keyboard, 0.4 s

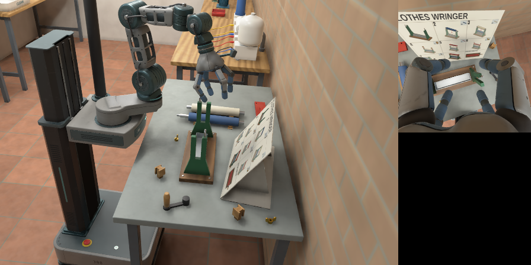R 100 578 1147, 31 92 -23, -87 17 -47, 91, tips 0 -55 157, 56 0 158, 0 56 158, -56 0 158. Base. Camera 1693, 3 55 83, 100 -5 0

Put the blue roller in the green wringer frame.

> d41 f3 w70 i1 q15 j1 x8 thumb 0 1 0 index -3 0 0 middle 0 -3 0 ring 3 0 0
